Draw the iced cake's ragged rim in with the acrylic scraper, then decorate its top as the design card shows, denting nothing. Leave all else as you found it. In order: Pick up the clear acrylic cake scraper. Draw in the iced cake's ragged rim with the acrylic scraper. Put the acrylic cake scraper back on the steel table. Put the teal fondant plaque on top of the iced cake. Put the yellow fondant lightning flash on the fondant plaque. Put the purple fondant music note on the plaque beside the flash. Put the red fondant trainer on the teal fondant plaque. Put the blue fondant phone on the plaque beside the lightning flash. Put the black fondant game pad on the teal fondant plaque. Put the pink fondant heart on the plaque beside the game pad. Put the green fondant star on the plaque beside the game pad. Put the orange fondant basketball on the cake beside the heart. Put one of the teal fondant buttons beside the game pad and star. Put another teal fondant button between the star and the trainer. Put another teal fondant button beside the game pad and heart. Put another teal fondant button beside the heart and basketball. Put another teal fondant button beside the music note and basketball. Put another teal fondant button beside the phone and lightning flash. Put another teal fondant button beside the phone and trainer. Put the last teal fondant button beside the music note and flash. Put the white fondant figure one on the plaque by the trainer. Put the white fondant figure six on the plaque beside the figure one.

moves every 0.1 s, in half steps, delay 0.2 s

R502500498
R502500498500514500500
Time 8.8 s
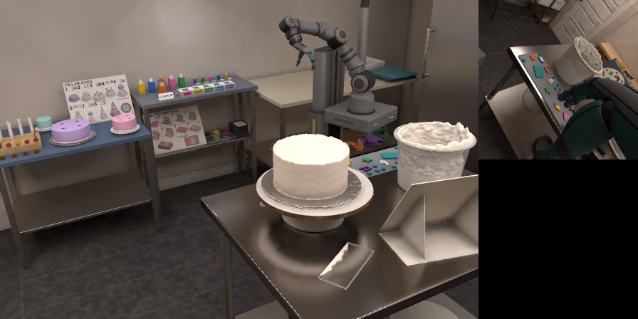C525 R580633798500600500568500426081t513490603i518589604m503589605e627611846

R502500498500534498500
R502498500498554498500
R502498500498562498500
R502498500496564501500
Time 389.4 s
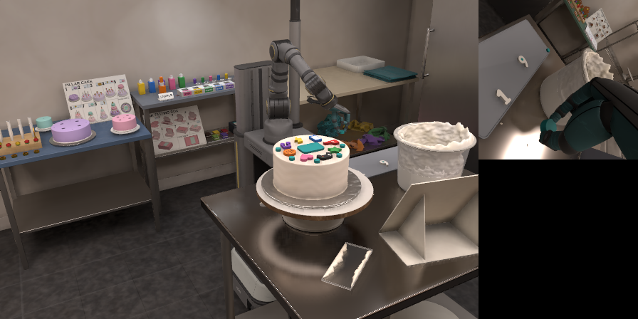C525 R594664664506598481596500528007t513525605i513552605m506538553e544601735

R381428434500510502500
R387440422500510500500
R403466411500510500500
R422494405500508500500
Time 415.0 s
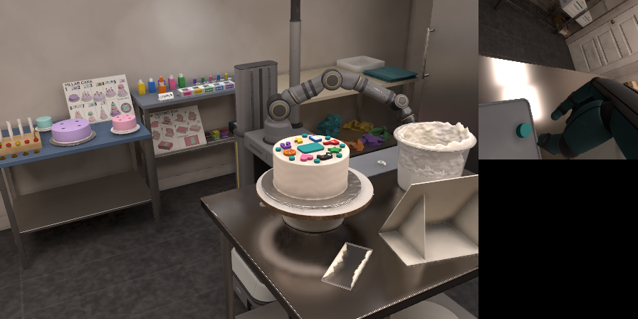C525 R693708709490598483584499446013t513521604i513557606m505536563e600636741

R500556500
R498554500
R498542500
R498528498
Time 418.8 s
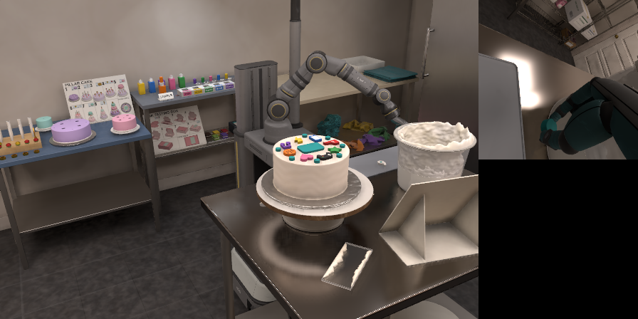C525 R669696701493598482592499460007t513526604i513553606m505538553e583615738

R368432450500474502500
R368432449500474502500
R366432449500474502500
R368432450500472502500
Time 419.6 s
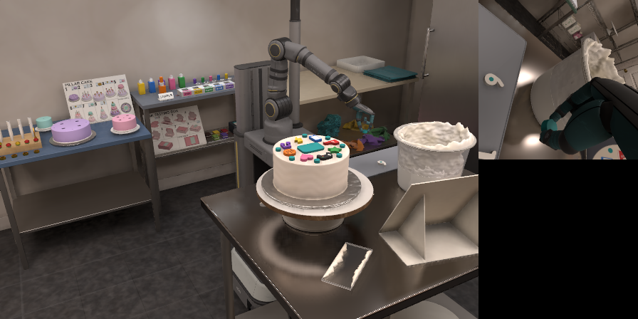C525 R622673685499598480600500491007t513526604i513553606m505538553e545600743

R368432449500472502500t502511496
R368432449500476502500
R368430449500478502500
R369432446502486502500
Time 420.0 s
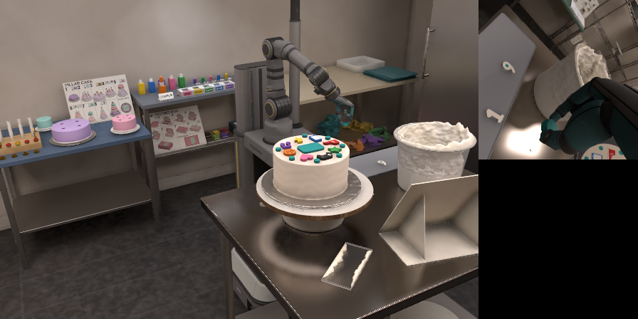C525 R599661677502598480600499508006t513526604i513553606m505538553e538600749

R368436442
R371444434
R374456421
R383472403
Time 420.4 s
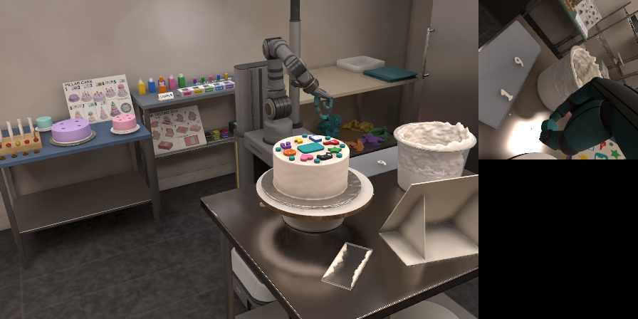C525 R577649668504598481599499516006t513526604i513553606m505538553e538600747

R391488389
R399498381
R403504380
R411510387
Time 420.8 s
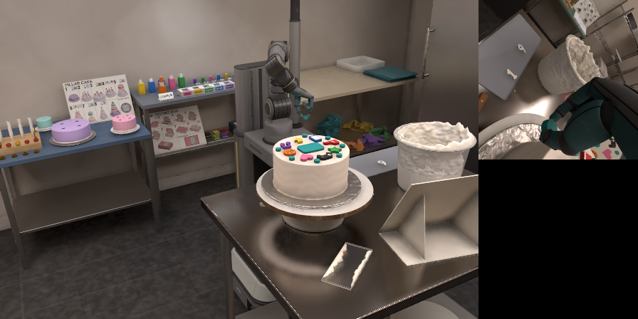C525 R556644651503598482599499516006t513526604i513553606m505538553e542601732

R419518398
R438532421
R456544443
R477548468
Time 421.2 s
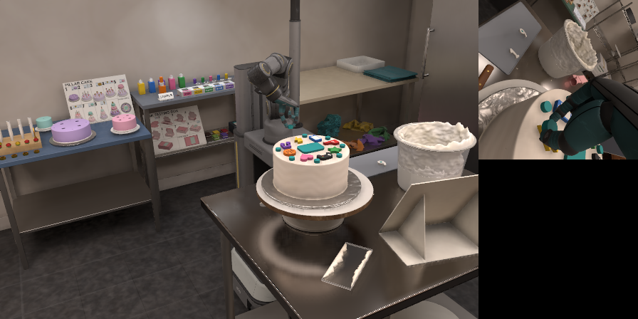C525 R541646632503598482599500516006t513527604i513553606m505538553e541611708

R489540486498500500500
R497526496t501507498i501491497
Rt501504499i500494498m500500501
Rm500500502
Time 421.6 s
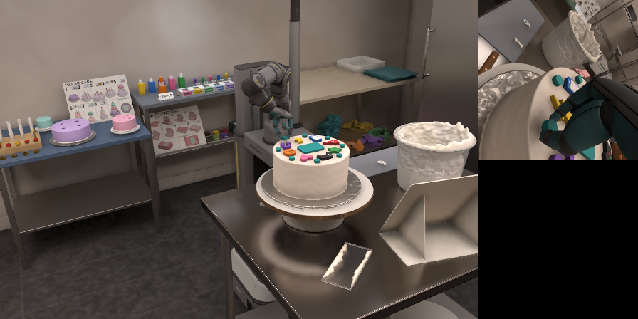C525 R536654627503598482599500516006t513527604i513553606m505538553e538617700

hold
Rm500499502
hold
hold
hold
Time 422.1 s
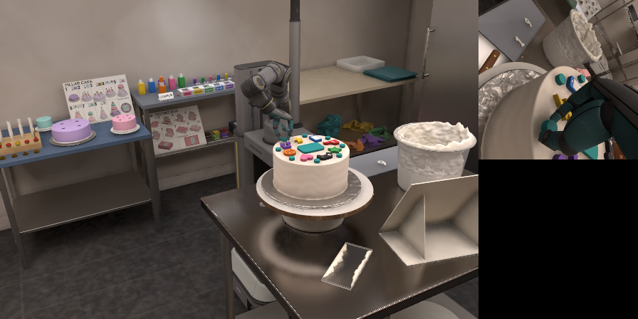C525 R536655627503598481599500516007t514525604i513552605m505537555e538617701

R502500500
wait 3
Rt500504499i501496499
Rt500501500i500499500
Rt500499500i500501500
Rt500499500i500501500
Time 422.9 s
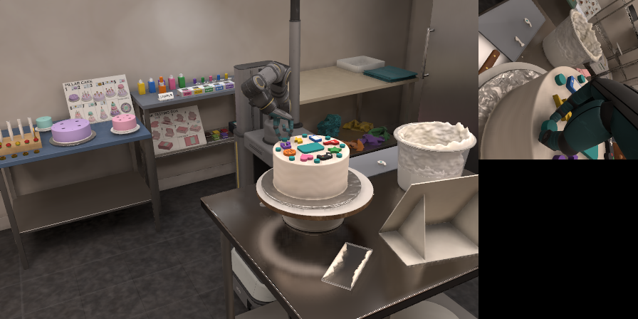C525 R536655627503598481599500516007t514525604i513553605m505537555e538617701

Rt500498500i500502500
Rt500497500i500502500
Ri500502500
Rt500499500i500503500m500500502
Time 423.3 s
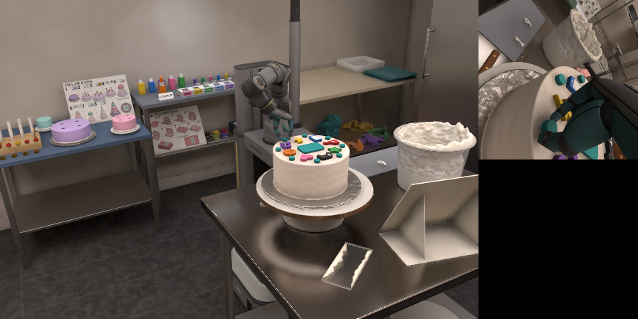C525 R536655627503598481599500516009t514524604i513554606m505537556e538617701

Rm500499503
Ri500501500m500498503
R500496500t499500500m500499503
R502482500m500500502
